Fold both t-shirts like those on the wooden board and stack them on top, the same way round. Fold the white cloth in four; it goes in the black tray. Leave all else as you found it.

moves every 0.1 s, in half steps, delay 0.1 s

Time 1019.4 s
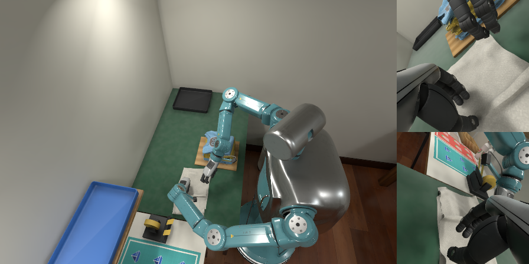C551 R500782386496600495429494430028t515525624i521568625m504568625e535712472 L467796376500600500489500401030t515476624i521431625m504431626e507734299

hold
L500502500
L500502500
L500504500
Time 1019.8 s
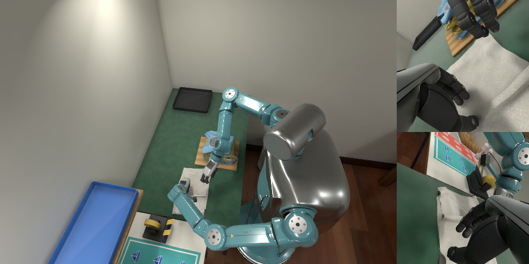C551 R500782386496600495429494430028t515525624i521568625m504568625e535712472 L467797376500600500489500401030t515476624i521431625m504431626e507734299

L500504500
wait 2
L497502500t501498500i500501500m500501500
L494502500t501494499i500503499m500502499
L490502501t501492499i500504499m500503499
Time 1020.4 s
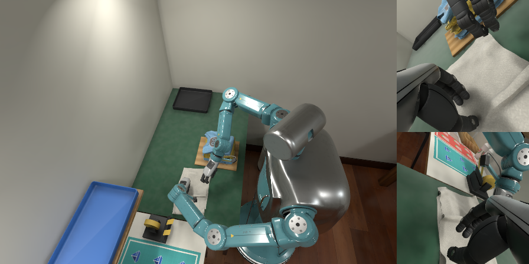C551 R500782386496600495429494430028t515525624i521568625m504568625e535712472 L467797376500600500489500401030t515476624i521431625m504431625e507734300

L489502503t500494499
L489502503t500498500i500501500
L489502503
L490502501t499502501i500499501m500500501
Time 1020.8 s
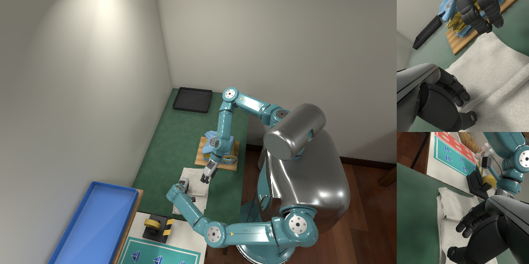C551 R500782386496600495429494430028t515525624i521568625m504568625e535712472 L465797376500600500489500401020t516469623i521434624m504434624e507734302

L489502500
L487502501t499503501
L487502501t499502500m500501500
hold
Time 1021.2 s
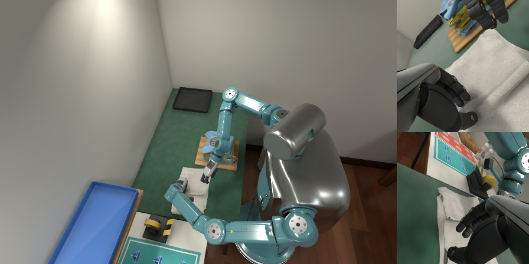C551 R500782386496600496429494430028t515525624i521568625m504568625e535712472 L463797377500600500489500401022t516471624i521434625m504434625e507733305

L496504501
hold
hold
hold
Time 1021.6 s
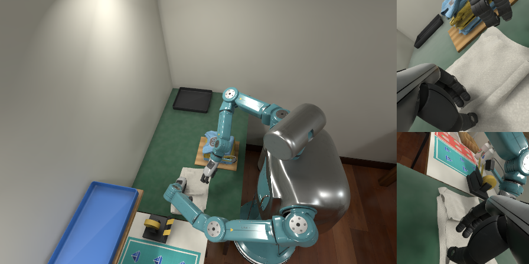C551 R500782386496600495429494430028t515525624i521568625m504568625e535712472 L462797377500600500489500401022t516472624i521434625m504435625e507733306

R497502494501494499500
R496502487501486499500i500501500
R493504482501478499500
R493506479501474499500e472474475
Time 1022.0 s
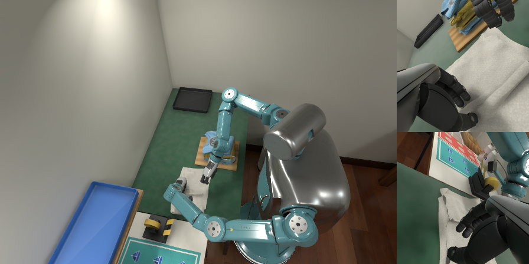C551 R500782384497600496432495427028t515525624i521568625m504568625e534711471 L462797377500600500489500401022t516472624i521434625m504435625e507733306

R490510476503472500500
R490512476503472500500m500501500
R490516476501472499500
R489518477503472497500
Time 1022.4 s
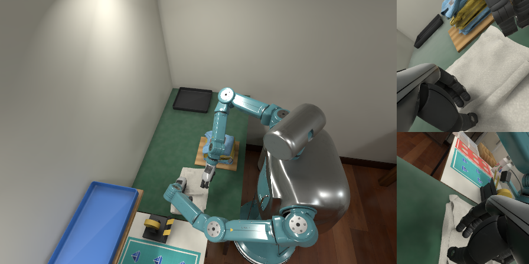C551 R498784380498600497448497415028t515525624i521569625m504568625e528706465 L462797377500600500489500401022t516472624i521434625m504435625e507733306

R489522477503472497500
R490524479501472499500t500499500e464468442
R490530482503474500500e470482445
R487534485501480501500e477502455
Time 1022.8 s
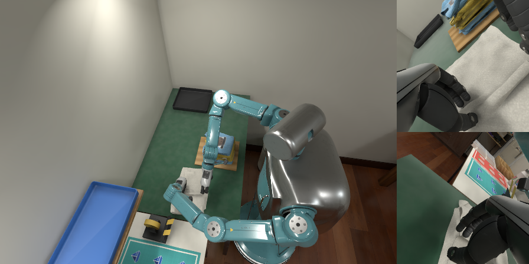C551 R496789375500600499466499406029t515525624i521569625m504569625e520699455 L462797377500600500489500401022t516472624i521434625m504435625e507733306

R490534487500486500500e489524477
R494530492500490500500e499540496
R499520496500494500500e501530501
R499508499
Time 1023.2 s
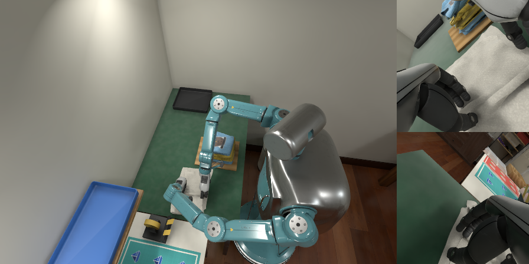C551 R494796372500600500478500403030t515524624i521569625m504569625e517703449 L462797377500600500489500401022t516472624i521434625m504435625e507733307

hold
hold
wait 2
R500504500
R499506501
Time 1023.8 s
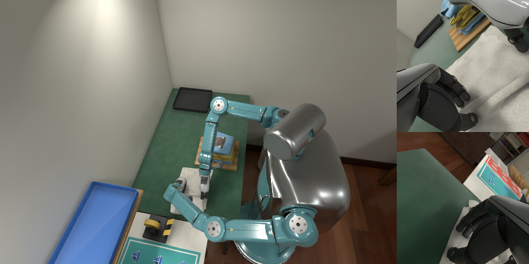C551 R494797372500600499479499402030t515524624i521569625m504569625e517704449 L462797377500600500489500401022t516472624i521434625m504435625e507733307

R500508500
hold
R499508501
R499506501i500501500
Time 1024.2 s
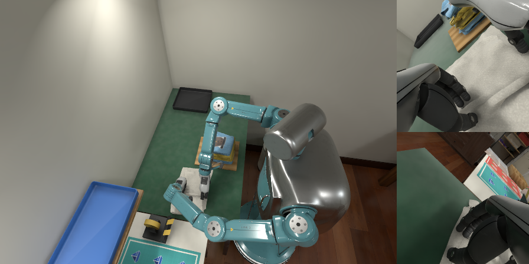C551 R494797372500600499479499402030t515524624i521569625m504569625e517705448 L462797377500600500489500401022t516472624i521434625m504435625e507733307

hold
Rt500501501
hold
Rt500504500i500498500m500499500
Rt500508498i500495499m500497499
Rt500506499i500496500m500497500
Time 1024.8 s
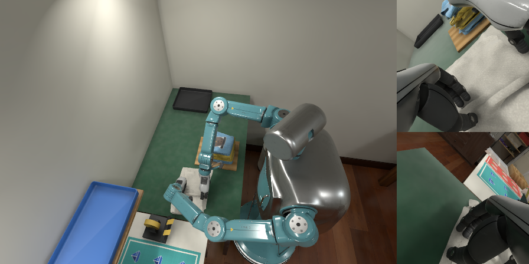C551 R494797372500600500478500402029t515525625i521568625m504569625e517705448 L462797377500600500489500401022t516472624i521434625m504435625e507733307

Rt500504499i500498500
Rt500502499
Rt500502500
Rt500502500i500501500
Rt500503500i500501500
R500506500i500500501
Rt500505499i500499500m500499500
Rt501510498i500496499m500498499
R500504500t501515497i500493498m500496499
R500504500t501515497i500492498m500496499
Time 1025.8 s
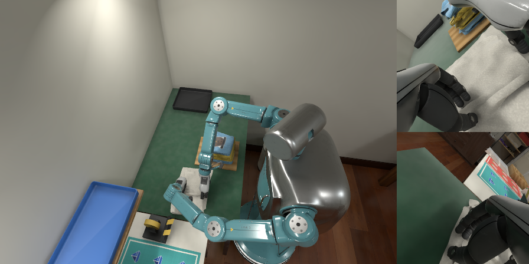C551 R494797372500600500479500402023t515527624i521565625m504565625e517705449 L462797377500600500489500401022t516472624i521434625m504435625e507733307

R500504500t501511497i500493498m500496499
R500504500t501508498i500495499m500496500
R500504500i500497499m500496499
R500506500
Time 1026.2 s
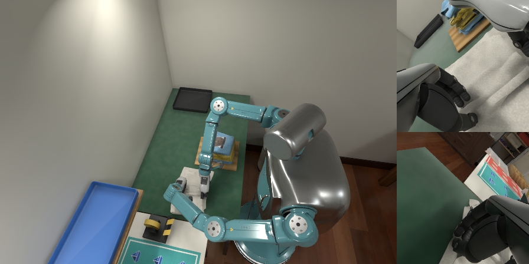C551 R494798372500600499479499402003t516540621i521556623m504561624e517705449 L462797377500600500489500401022t516472624i521434625m504435625e507733307

Rt500502500i500499500m500498500
Rt500498501i500501501m500500501
Rt500499501i500500501
Rt501502500i500499500m500499500
Rt501503499i500498500
Rt501507498i500496499m500498500
R500504500
Rt501508498i499495499m500498500
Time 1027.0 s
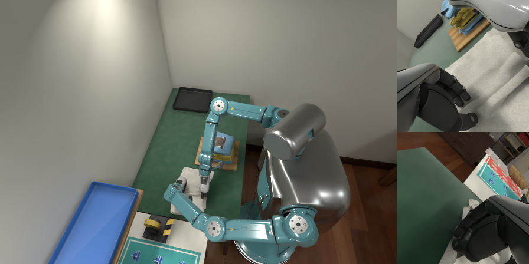C551 R494797372500600499478499402000t515541622i521555623m504557624e517705449 L462797377500600500489500401022t516472624i521434625m504435625e507733307

R500506500m500498500
Rt501507498i499495498m500498499
R500506500i500494498m500497499
Rt502508498
hold
hold
Rt502508497i499493497m500497499
R501504501
hold
R500506500i500493498
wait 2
R501502501i500493497 L499496499
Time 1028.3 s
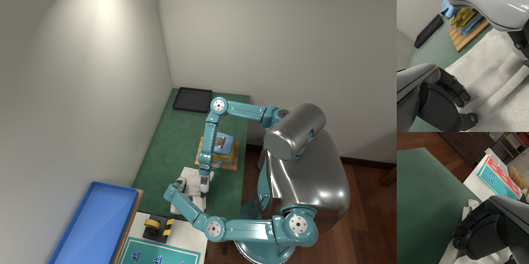C551 R494797372500600499478499402000t515543622i521554624m504554624e517705449 L462797377500600500489500401022t516472624i521434625m504435625e507733307

R501496501t502509497e504506507 L499488499
R501490501e507508513 L500478500
R500484500499500501500e507504516 L503474500t500504501i500497501m500495501
R500482500496500501500m500497499 L501474499501494499500
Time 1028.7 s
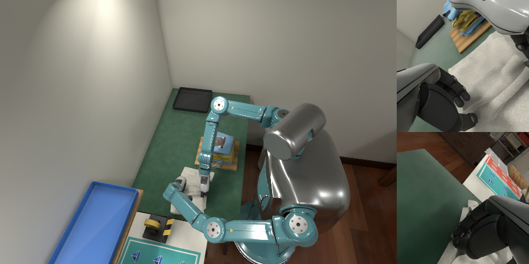C551 R494796372500600499479499402000t515544622i521554624m504554624e518706450 L462794377500600500489500401023t515472624i521433625m504435625e506732305

R500482500493502501500i499493498 L500474494503490500500i500497500
R499482501492502503500 L500474492503488500500t500502500m500498500
R500484500492502503500e514508523 L501478487503488500500
R499486501490502501500m501497499 L500480483503488500500t500502500i500499500
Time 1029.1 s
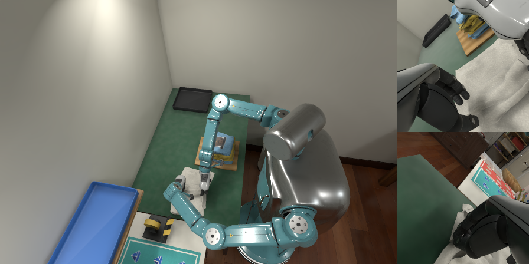C551 R494792372498600494478494403000t515545621i521552624m504553624e520705454 L462789375500600502496502400031t515476625i521430625m504430626e505731299

R500488503492502500500t502507497i500494497 L501480479501488499500i500499500m500499500
R499488501492504503500 L501480476501488499500i500499500
R499490501t501497503i500498501m500498502 L501484479503490500500
R499494501497500500500i500499501
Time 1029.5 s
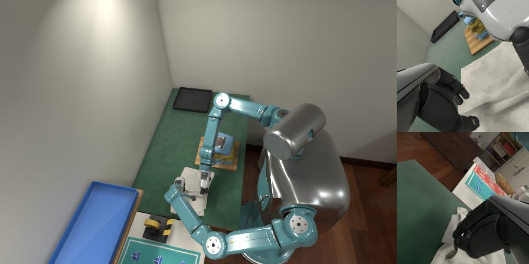C551 R494789372497599488476488404000t514546621i522553624m504552624e522707457 L462784371500600503505503400033t515477625i521429625m504429626e505729292

Ri499497500m500497501
Rt500503501i500494499m500495500
Rt501501499i500497499m500499499
Rt501502499
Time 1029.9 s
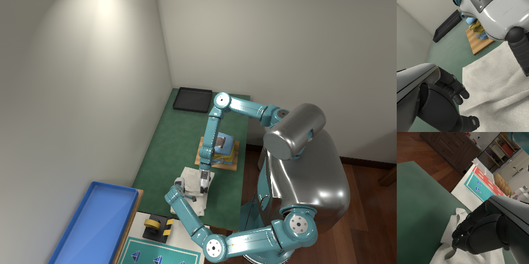C551 R494789372497599488476487404000t515542625i522552626m504549626e523707458 L462784370500600504506504400033t515477625i521429625m504429626e505729289

R500502500507498499500t501499499i499501499m500503499 L500500500
R500504500510498499500i500502500m500503500
R499504499510500499500t501494500i500507500m500509500
R501504499507500499500t501499500i500507501m500504500
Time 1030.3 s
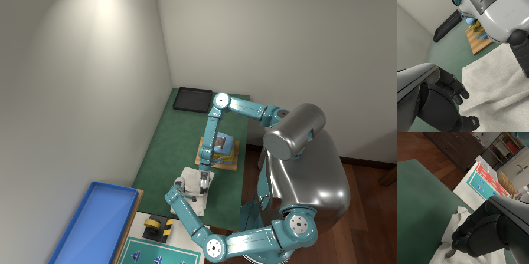C551 R494789372498600492477492403000t514540624i521550625m504552625e522706457 L462784370500600504506504400033t515477625i521429625m504429626e505729289

R500504500504500499500t501494500i500509500m500507500
R500504500504500499500t500498500i500504500m500502500
R500504500504500499500t500493500i500507499m500507500
R500502500504500499500t500489500i500511499m500510500
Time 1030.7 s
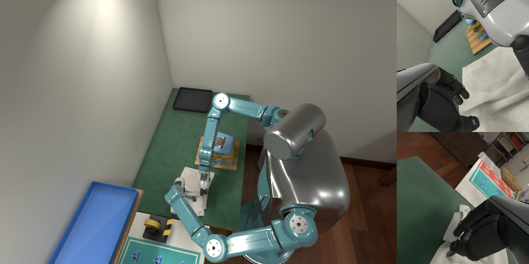C551 R494790372499600496477496403008t515535624i521558626m504559625e520705455 L462784370500600504506504400033t515477625i521429625m504429626e505729289

R500502500504500499500t500485500i500515500m500515500
R500506500504500499500t500488500
R500514500
R500518500
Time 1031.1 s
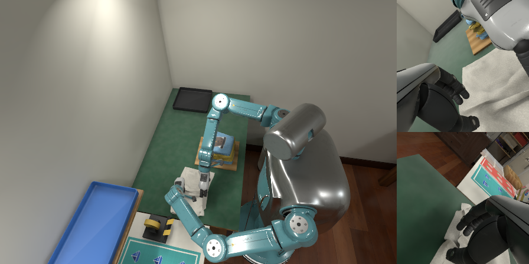C551 R494791373500600499477499403037t515521625i521573626m504573625e520704453 L462784370500600504506504400033t515477625i521429625m504429626e505729289

R500520500i500501500
R500520500
R500518500
R500512500
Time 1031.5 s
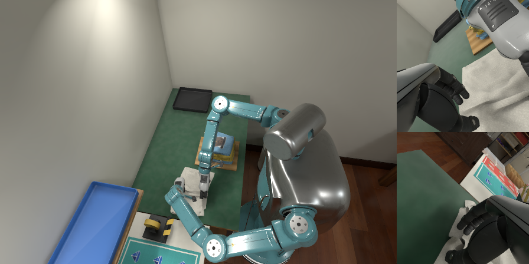C551 R494795373500600499477499403040t515519625i521574626m504574625e519707453 L462784370500600504506504400033t515477625i521429625m504429626e505729289

hold
R500502500
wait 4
R500502500
R500504500
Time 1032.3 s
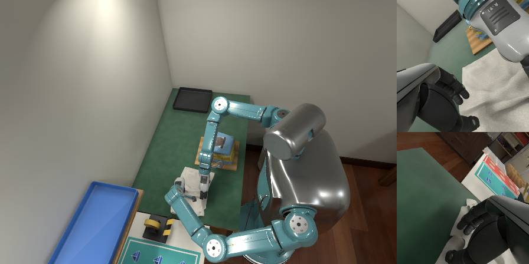C551 R494796373500600499477499403040t515519625i521574626m504575625e519708452 L462784370500600504506504400033t515477625i521429625m504429626e505729289

R500506500
R500506500
R500506500
hold
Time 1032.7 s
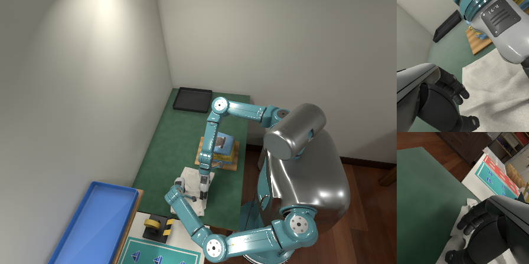C551 R494797372500600499477499403040t515519625i521574626m504574625e519709452 L462784370500600504506504400033t515477625i521429625m504429626e505729289

R501506501m500500501
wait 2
Rt500501500
Rt500502500i500499500
Rt500507499i500495499m500498500
Rt501513498i500492499m500496499
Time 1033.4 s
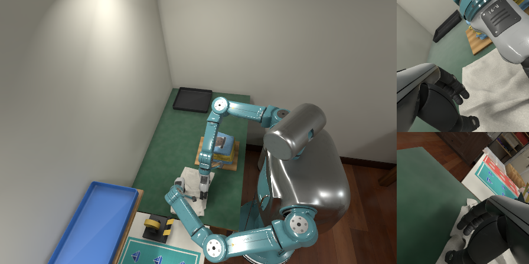C551 R494797372500600499477498403040t515519625i521574626m504574625e519709452 L462784370500600504506504400033t515477625i521429625m504429626e505729289

Rt501515497i500491498m500495499
Rt501515497i499492498m500494499
Ri500494499m500494499
Rt500507498i500495499m500494499
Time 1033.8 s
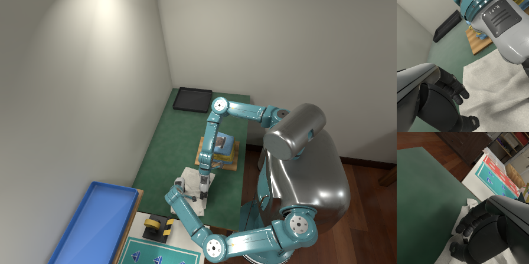C551 R494797372500600498477498403017t516535622i521563623m504570624e519709452 L462784370500600504506504400033t515477625i521429625m504429626e505729289

Rt499489503i500506502m500500501
R500506503t499490503i500505502m500500501
Rt499494502i500504501m500502501
Rt500504500i500496500m500500501
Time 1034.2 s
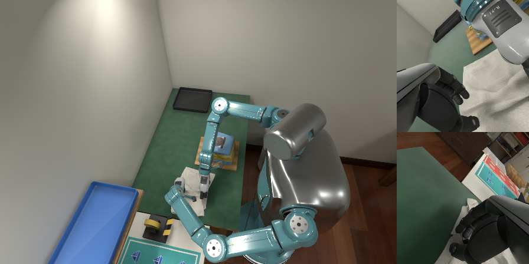C551 R494797372500600498477498403019t515532623i521566625m504567624e519709452 L462784370500600504506504400033t515477625i521429625m504429626e505729289

Rt501510498i500492498m500498500
Rt501513497i500491498m500497500
Rt501512496i500492497m500495499
Ri500495499
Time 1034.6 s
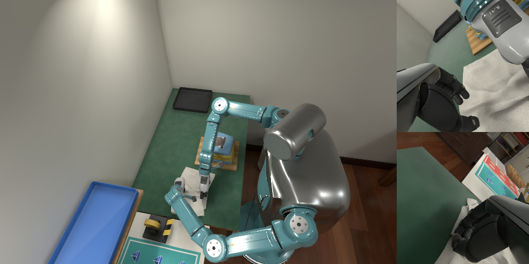C551 R494797372500600498477498403005t516542621i521558623m504566624e519709452 L462784370500600504506504400033t515477625i521429625m504429626e505729289

Rm500496499
Rt500504499m500497500
R501506501i499496499m500497500
Rt501505499i499495499
Rt501506498m500497500
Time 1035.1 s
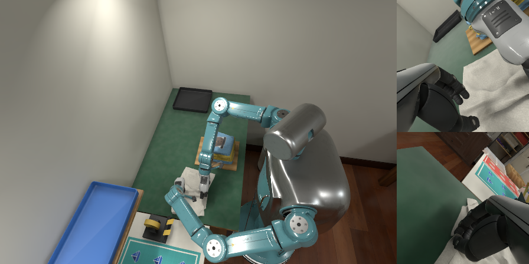C551 R494797372499600498477498403002t516543621i521557623m504563623e519709452 L462784370500600504506504400033t515477625i521429625m504429626e505729289

Ri500494498m500497500
R500508503m500497500
Rt501507498
R501506504
Ri500494498
Ri500493498m500498500
Rt501507498
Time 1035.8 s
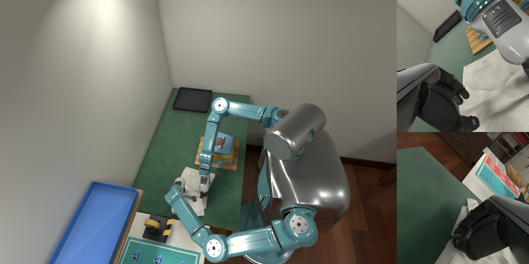C551 R494797372499600498477498403000t516544621i521557624m504559623e519709452 L462784370500600504506504400033t515477625i521429625m504429626e505729289

Rm500498500
Rt501508497i499492497m500498500
hold
Rt501508497
hold
Ri500491497m500499500
hold
R500502503
R500496503t501509497m500498500
R501486501500500500500
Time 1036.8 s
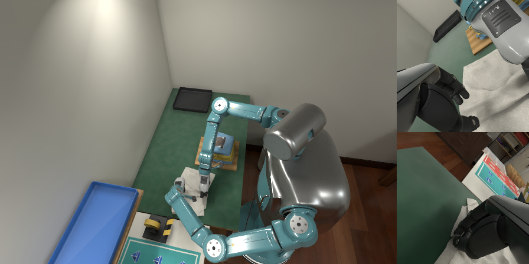C551 R494797372500600498477498403000t516544622i521556624m504557624e519709452 L462784370500600504506504400033t515477625i521429625m504429626e505729289

R500478500496500501500
R500474500493502501500t501510496i499490497
R499476501492502503500m500498499
R499478501490502504500
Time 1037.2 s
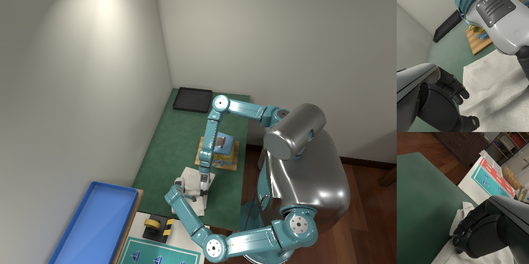C551 R494793373499600495476495403000t516544622i521556625m504556624e520708454 L462784370500600504506504400033t515477625i521429625m504429626e505729289

R497480503489502503500i500490496
R497482503490502501500
R497484503490502501500
R499488501492502503500
